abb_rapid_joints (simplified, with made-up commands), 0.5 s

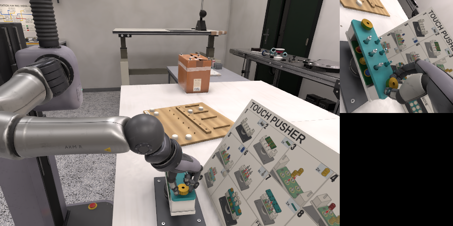R joints 105 103 75 95 -74 -58 -33, 411 -459 863, 1 1 -100, 94 34 1, 19, tips 14 23 104, 20 54 105, 5 55 105, -9 35 48. Torso joints 683. Base. Camera 300 -837 1220, 18 90 -39, 98 -19 2
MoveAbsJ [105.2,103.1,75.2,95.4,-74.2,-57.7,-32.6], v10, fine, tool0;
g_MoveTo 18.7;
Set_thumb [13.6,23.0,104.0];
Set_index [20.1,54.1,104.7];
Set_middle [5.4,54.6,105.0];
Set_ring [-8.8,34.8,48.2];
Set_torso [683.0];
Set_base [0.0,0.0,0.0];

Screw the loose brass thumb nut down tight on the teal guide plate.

MoveAbsJ [100.5,106.3,78.9,111.2,-110.5,-56.9,30.2], v150, fine, tool0;
g_MoveTo 1.3;
Set_thumb [15.9,53.6,90.5];
Set_index [17.9,38.7,99.2];
Set_middle [4.3,37.6,97.0];
Set_ring [-8.8,35.2,47.5];
Set_base [0.0,0.1,0.0];
